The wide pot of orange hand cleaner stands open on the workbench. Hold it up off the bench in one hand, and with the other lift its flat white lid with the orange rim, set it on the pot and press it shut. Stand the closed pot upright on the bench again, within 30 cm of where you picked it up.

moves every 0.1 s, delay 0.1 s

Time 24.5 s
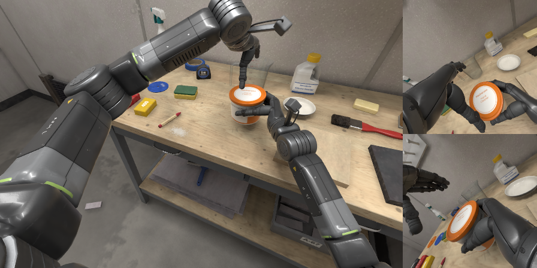C543 R535593386424514564564494577096t503491622i521608623m503605625r487604621l472601604e572610263 L533567390517598514461520410096t515531611i521374612m504375614r488375610l471380589e444554338

R490518496 L469496500516505493500
R495516497501499501500t509542503i499479504 L468498500516505493500
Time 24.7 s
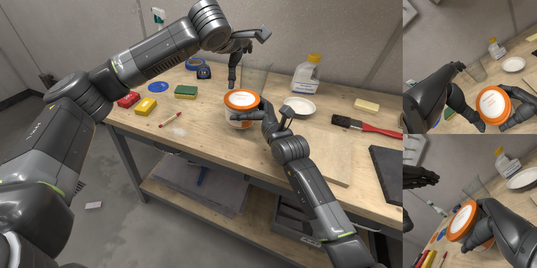C543 R532596386423513562562495578096t503491622i521608623m503605625r487604621l472601604e571611262 L528566390521595522459529414096t515531611i521375612m504375614r488375610l471379589e434557337

R498513497 L467499499516505493500
R500507497 L467500499516505493500
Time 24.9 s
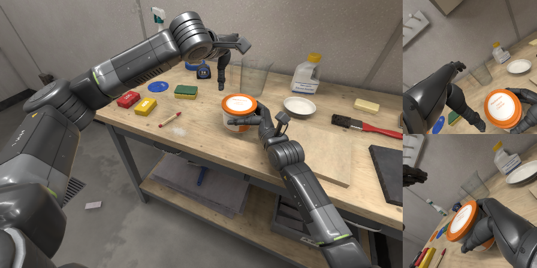C543 R530601385422512561561496579096t503491622i521608623m503605625r487604621l472601604e571612261 L520565391528589535457544421096t515531612i521376612m504375614r488375610l471379589e424560334

R500503498500500500500 L467501500516505493500
R500499498 L469502501516505493500
